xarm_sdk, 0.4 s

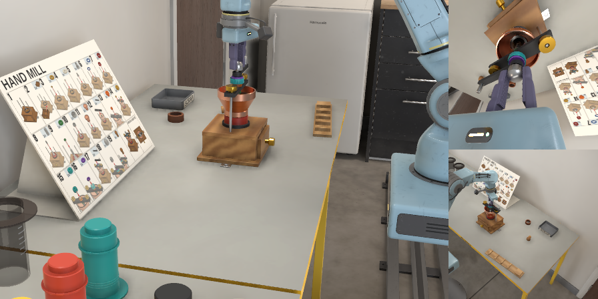R 564 9 984, 0 0 -100, 31 95 0, 23. Base. Camera 230 1431 1312, 23 -91 -35, -97 -25 2
arm.set_servo_cartesian([564.5, 8.8, 984.5, 179.9, 0.0, 162.1])
arm.set_gripper_position(275)
base.move(0.0, 0.0, 0.0)

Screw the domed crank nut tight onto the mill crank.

arm.set_servo_cartesian([570.8, -0.1, 985.4, 179.9, 0.0, 111.0])
arm.set_gripper_position(2)
base.move(0.0, 0.1, 0.0)
